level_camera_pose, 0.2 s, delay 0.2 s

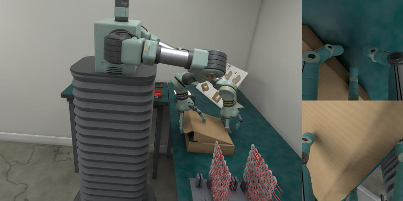R 240 576 1036, 32 95 -2, -95 32 4, 142, tips 0 -82 147, 71 43 146, -70 43 146. L 487 617 1070, 26 96 -1, 96 -26 -5, 44, tips 0 31 147, 27 -13 146, -26 -12 146. Base. Camera 661, 3 41 91, 100 -7 0
R560644509532595498405532504142t500500500i500500500m500500500 L622654517526596499596474495044t500500500i500500500m500500500 B500500500

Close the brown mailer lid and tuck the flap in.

R567644509529596498404529505130i498491502m501490502 L621655517526597498596474495049i500494501m499490501
